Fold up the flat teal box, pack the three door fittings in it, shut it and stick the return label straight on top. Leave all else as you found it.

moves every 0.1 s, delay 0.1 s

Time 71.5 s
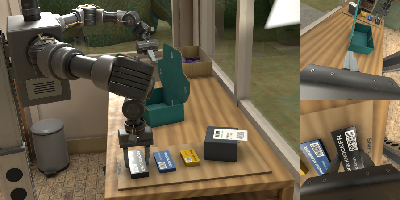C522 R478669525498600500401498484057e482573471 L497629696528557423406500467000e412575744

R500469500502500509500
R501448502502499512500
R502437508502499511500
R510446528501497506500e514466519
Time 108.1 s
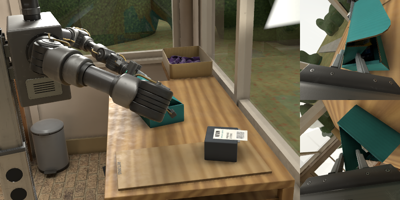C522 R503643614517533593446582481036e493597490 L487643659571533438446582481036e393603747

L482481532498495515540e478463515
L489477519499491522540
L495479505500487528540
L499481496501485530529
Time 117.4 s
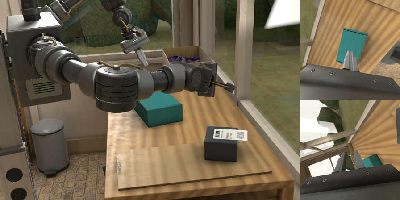C522 R552611555535530589487595472024e472578462 L488609626539592494412535466000e446523685

R531519438511493496500
R530519439511492496500
R530520442510492496500 L501501500
R524532455507494497500
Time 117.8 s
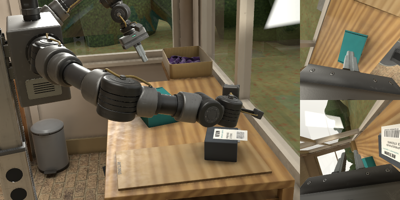C522 R563617533528517594494598484024e474583464 L488607626540591493413535466000e445522686

R517545472505496498500
R508538487503498499500
R503519496
hold
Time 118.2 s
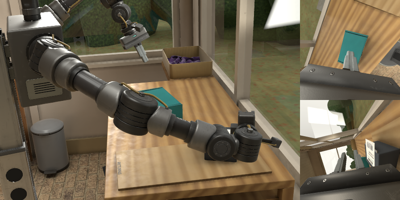C522 R569631522523511597498599490024e483599476 L489607626540592493413535466000e445522686

hold
hold
hold
hold
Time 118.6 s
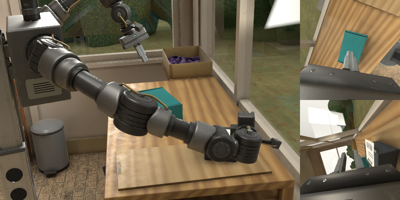C522 R568631523524511597498599490024e483599476 L488607626540591493413535466000e445522686

R501504501e501506502 L500504500e500503500
R500511501e501513502 L499511500e500511500
R499520501e501521502 L499520501e500519500
R500526500e501526502 L500527501e502525500
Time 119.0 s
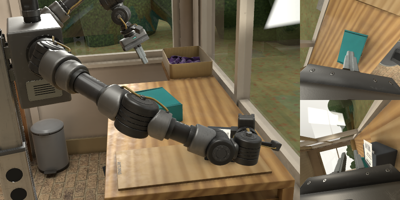C522 R568635523524511597498599489024e483604477 L488611626540591493413535466000e445526686

R501528500e501527503 L501528500e502526500
R500526500e501525501 L501526500e501525500
R499523500e500523500 L500523500e500523500
R499521500e500522500 L499521501e500522500
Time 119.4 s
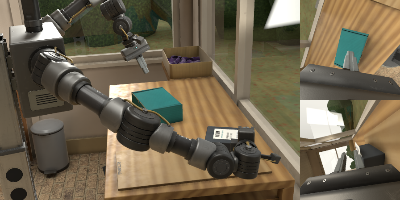C522 R569644523524511597498599490024e483611478 L489621626540592493413535466000e446533686

R500519500e500520499 L499519500e499521500
R500513500e499516496 L500513500e496516501
R500506500e499508496 L500506500
hold
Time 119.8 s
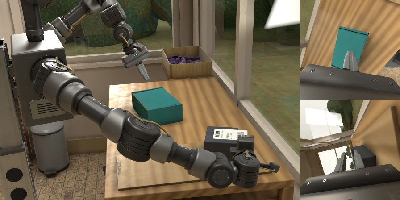C522 R569651523524511597498599490024e483619477 L489628626540592493413535466000e445541686

hold
hold
hold
R502502510
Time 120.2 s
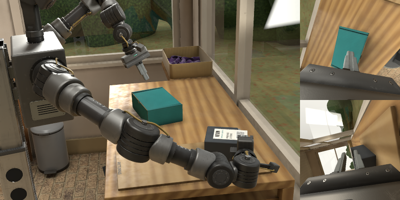C522 R569651523524511597498599490024e483620477 L488627626540591493413535466000e445542686

R504502519
R505502526
R506502524
R504502515
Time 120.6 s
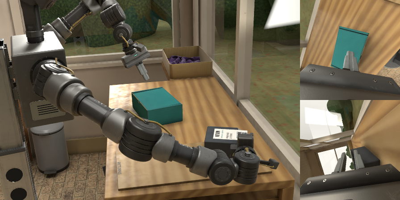C522 R570652530523511597498599490024e484620478 L488627626540592493413535466000e445542686

R502501506
hold
R499500500500500500476
hold
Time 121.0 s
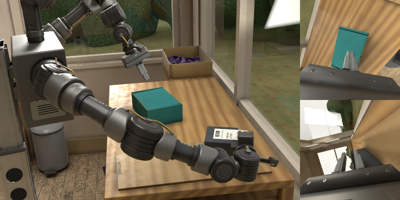C522 R571652532524511597498599490024e485620480 L488627626540592493413535466000e445542686

hold
hold
hold
hold
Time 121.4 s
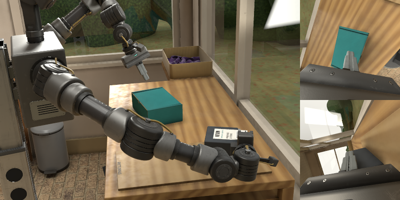C522 R571652532524510597498599490000e485620480 L488627626540591493413535466000e445542686

R506498499
R512494497
R518488496
R518485496
R516478497
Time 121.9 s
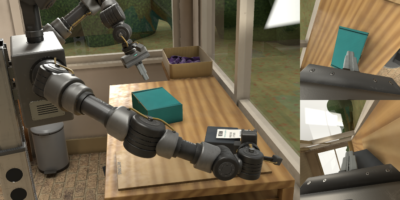C522 R575649531523511597498599490000e490619485 L488627626540592493413535466000e445542686

R512470499
R505457507500498500500
R495452518500496500500
R479466536501494500500
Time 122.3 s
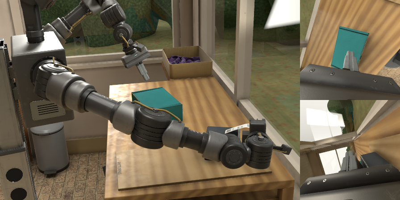C522 R579639532523511597498599490000e492614487 L488627626540591493413535466000e445542686

R464486552501491500500
R455500561502489500500
R454502562502489500500
R453503562501489500500
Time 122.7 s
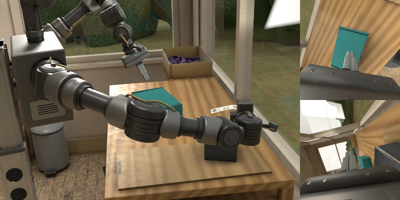C522 R566630552510509599499600491000e487606478 L488627626540592493413535466000e445542686

R453502563501489500500
R453502563501489500500
R453503563501488500500
R453503563501488500500e514500520
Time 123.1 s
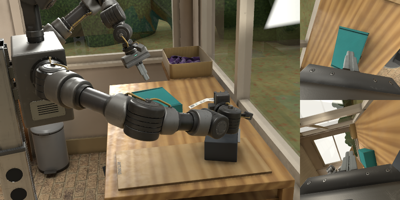C522 R548631576496507600500600493000e489605480 L488627626540592493413535466000e445542686

R454502563501489500500e515499522
R454502563501489500500
R454502562501489500500
R454503561501489501500
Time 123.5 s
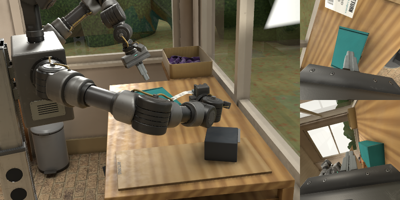C522 R533632598483506598501600494000e494605487 L488627626540592493413535466000e445542686

R454506561501490500500
R457516558501492500500e516513542
R462525552501494500500e512518540
R476522532e507513527
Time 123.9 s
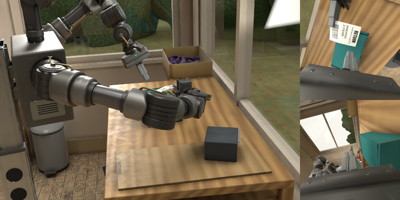C522 R514636624469505595501600495000e502611506 L488627626540592493413535466000e445542686

R489510513e502507511
Re500500500
R500500498
hold
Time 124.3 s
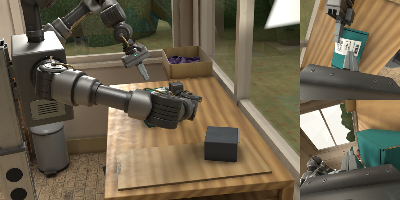C522 R509640630467504594501600496000e502613508 L488627626540592493413535466000e445542686

R501503501 L500506501
R501509501 L501517500
R502513499 L501526498500501499500
R503515497 L502530497
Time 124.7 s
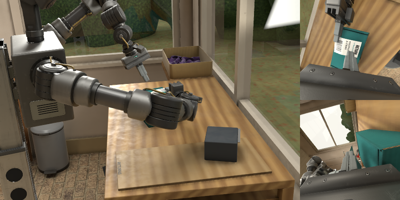C522 R509642630468504594501600496000e502614509 L488631626540591493413535466000e447545685

R504514497 L501530497
R504515497 L501530497
R502512498 L500528498
R501506499 L500524499
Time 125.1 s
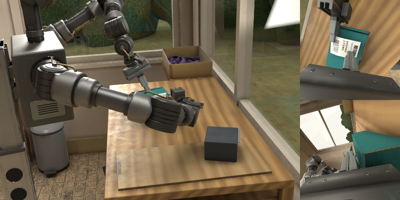C522 R511648629467504594501600496000e502617510 L489643625540591493413536466000e453554684

L500520500
R500500500 L500515500e505509497
L500512500e503505497
L500509500e502503497
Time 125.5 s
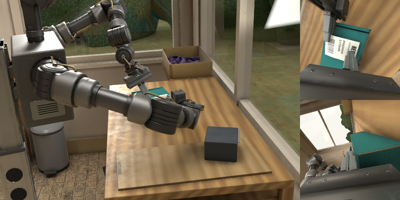C522 R511649628468504594501600496000e502618510 L489650625540591493413536466000e455558683

L499507500e502505499
hold
hold
hold
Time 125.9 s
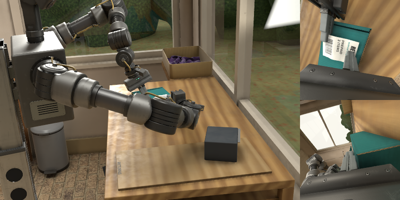C522 R511649628467504594501600496000e502618510 L489652625541591493413536466000e455559682

R501496500500500500513
R501494500
L499503500
R501498498499501500500
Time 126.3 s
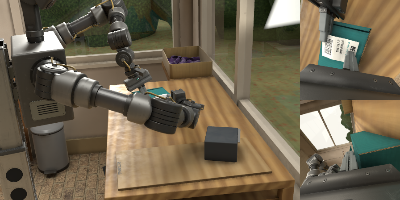C522 R511648628467504594501600496013e502617509 L489652625541591493413536466000e455559682

R504498490497505499500 L500503500
R508497479494510498500
R512495470493512498500
R513491464493512498537e489475462 L500502500
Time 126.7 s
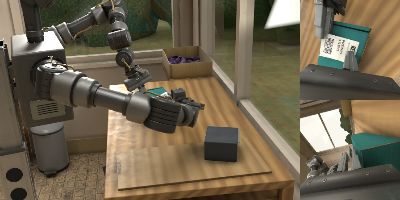C522 R513647623476510596502600491013e500613501 L489653625541591493413536466000e455559682

R518480455493510499500e484471456 L500497500
R521469446494508499500e479469453 L503492501
R523463440495507499500e474469452 L519490507
R521463442496506499500 L533493512
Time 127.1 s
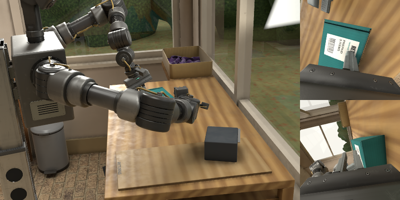C522 R519640608487518598502598482027e495604488 L490652625540591493413536466000e455558683

R513476462497504500500 L529503511
L515512506
R501499499 L504511502
L500504500
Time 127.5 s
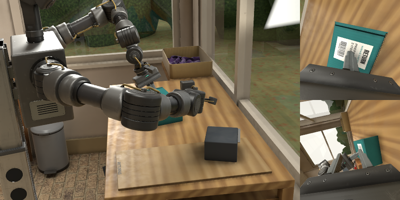C522 R525630592494522597502598478050e487597476 L499652628540591493413536466000e455561685

L499497500
L502492501
L517491506
L531493511
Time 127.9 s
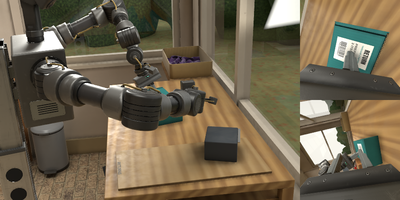C522 R525630592493522597502598478050e487597476 L499651628540591493413536466000e455561686

L526503510
L513511505
L502511501e502504498
Le501500497
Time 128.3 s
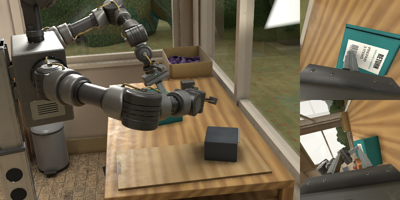C522 R525630592493522597502598478050e487597476 L508652631540591493413536466000e456563687

hold
hold
hold
L499491501
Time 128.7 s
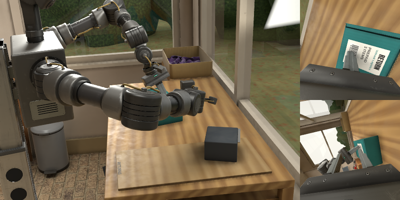C522 R525630592493522597502598478050e487597476 L508652631541591493413536466000e456563686

L497479504
L490471518
L481471533500500500540
L474473547500500500540e469478544
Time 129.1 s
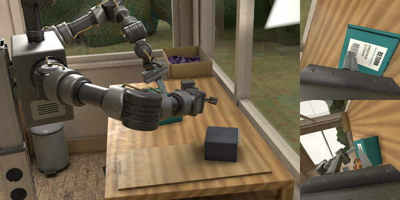C522 R525630592493522597501598478050e487597476 L507646633541591493413536466000e453559689

L471475552500500500540
L470477554500500501540
L470477554500500501534
L471476554
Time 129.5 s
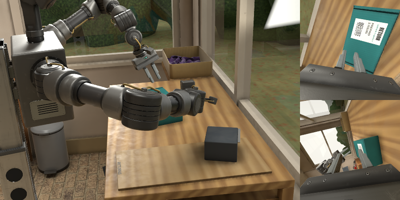C522 R525630592493522597502598478050e487597476 L497636652541591493413536466031e440552707

L473478550e453491540
L481485534
hold
R501500499
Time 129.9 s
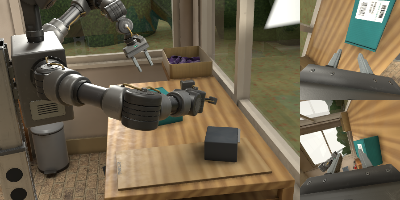C522 R524630592493522597502598478050e487597476 L487628671541591492413536466050e423548723

hold
hold
hold
hold
